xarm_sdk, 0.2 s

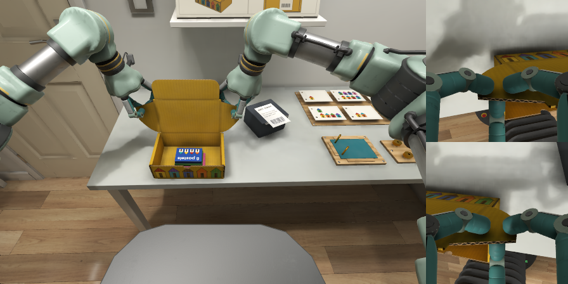R 582 -59 158, 15 21 -97, -45 -85 -26, 16, tips 0 -17 132, 13 8 132, -13 8 132. L 581 209 158, 14 -21 -97, 47 -85 25, 11, tips 0 16 130, 11 -6 130, -11 -6 130. Base. Head 0 47. Camera 107 1 531, 68 0 -74, 0 -100 0
right.set_servo_cartesian([581.9, -58.8, 157.5, -165.2, -1.8, -28.3])
right.set_gripper_position(94)
right.move_thumb(0.0, -16.5, 132.1)
right.move_index(13.5, 7.9, 131.9)
right.move_middle(-13.4, 7.9, 132.1)
left.set_servo_cartesian([581.2, 209.2, 158.1, 165.5, -1.4, 29.4])
left.set_gripper_position(66)
left.move_thumb(0.0, 15.6, 130.4)
left.move_index(11.1, -6.1, 129.8)
left.move_middle(-10.6, -6.2, 130.0)
base.move(0.0, 0.0, 0.0)
head.move(0.0, 47.1)

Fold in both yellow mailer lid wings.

right.set_servo_cartesian([580.4, -59.4, 157.2, -165.2, -1.8, -28.3])
right.set_gripper_position(68)
right.move_thumb(0.0, -14.3, 131.3)
right.move_index(9.8, 5.7, 130.6)
right.move_middle(-10.2, 5.8, 130.8)
left.set_servo_cartesian([580.4, 208.8, 157.4, 165.5, -1.5, 29.4])
left.set_gripper_position(8)
left.move_thumb(0.0, 9.5, 127.8)
left.move_index(4.7, -2.9, 125.8)
left.move_middle(-4.3, -2.5, 125.5)
base.move(0.0, 0.1, 0.0)
head.move(-0.1, 47.1)
